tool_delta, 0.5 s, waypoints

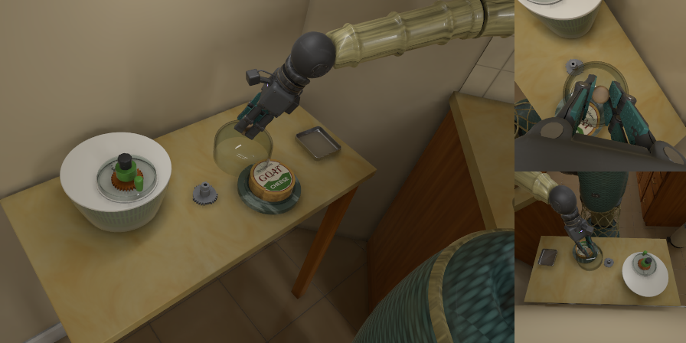R 68 616 720, -43 90 8, 17 -1 99, 25. Camera 1621, 10 73 68, 99 -14 0

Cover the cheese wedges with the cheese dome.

R421477471500499502490
